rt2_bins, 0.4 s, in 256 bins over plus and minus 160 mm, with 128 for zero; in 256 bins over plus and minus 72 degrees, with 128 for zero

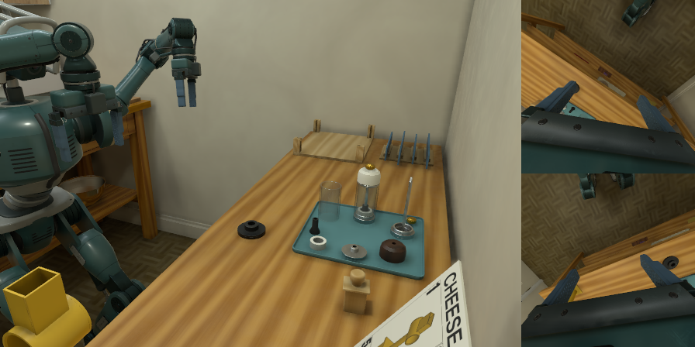R 467 -63 281, 0 0 -100, 0 100 0, 110. L 361 321 292, 17 -16 -97, -48 85 -22, 110. Base. Camera 1159 -475 528, -52 76 -39, 83 56 0

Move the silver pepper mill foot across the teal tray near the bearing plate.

0 128 128 128 128 128 128 0 137 192 115 97 132 177 0 128 128 128
